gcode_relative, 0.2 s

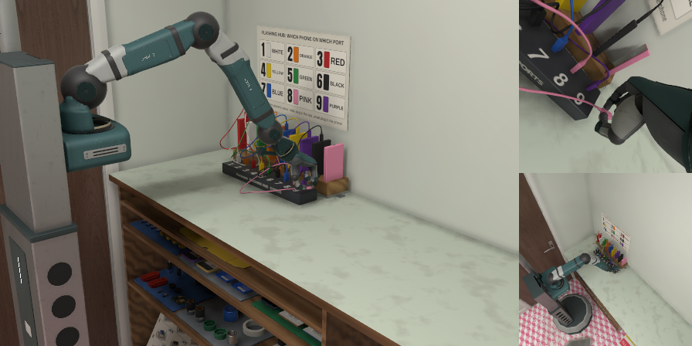R 675 -170 53, 4 -23 -97, 100 0 4, 2, tips 18 35 106, 18 58 108, 6 45 63. Base. Camera -550 -1573 732, 56 76 -32, 80 -60 -1

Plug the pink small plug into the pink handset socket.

G91 G1 X1.4 Y0.0 Z-0.2 A-0.4 B0.0 C0.5 S0.0
